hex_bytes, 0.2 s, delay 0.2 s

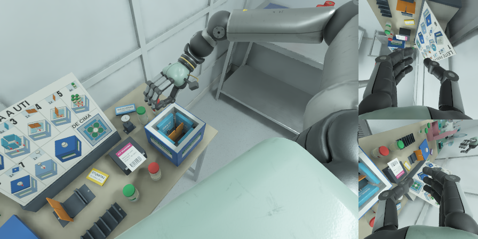R -74 440 370, -63 54 -57, -52 -83 -21, 20, tips 0 -19 145, 23 18 147, 0 18 147, -23 18 147. L -593 377 16, 39 70 60, -84 0 55, 22, tips 0 21 145, 23 -19 146, 0 -19 146, -23 -19 146. Base. Camera 786, 0 82 57, 100 -1 0

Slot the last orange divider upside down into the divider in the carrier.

7FF7F97F8800800800D748008008008008008008008008008008008007F77FD805800800800D418008008008008008008008008008008008008017F97FF
